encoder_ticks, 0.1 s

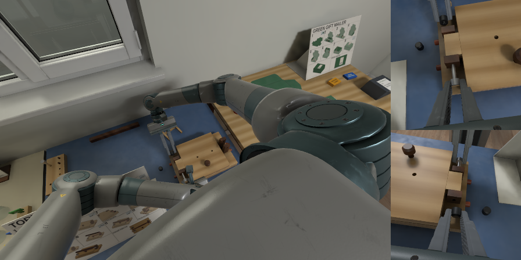R joints 53 29 -82 72 -85 92 54, 467 -181 57, -62 16 -77, 25 97 0, 19. L joints 51 -10 -124 109 21 -97 119, 297 -146 51, 46 -11 -88, -25 -97 -1, 17. Torso joints 847. Base. Head -39 57. Camera 110 -46 818, 42 -34 -84, -63 -78 0
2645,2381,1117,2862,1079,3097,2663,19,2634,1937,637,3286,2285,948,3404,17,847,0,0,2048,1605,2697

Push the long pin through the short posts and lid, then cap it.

2645,2381,1117,2862,1079,3097,2662,0,2639,1940,642,3281,2286,958,3397,0,847,0,0,2048,1606,2697
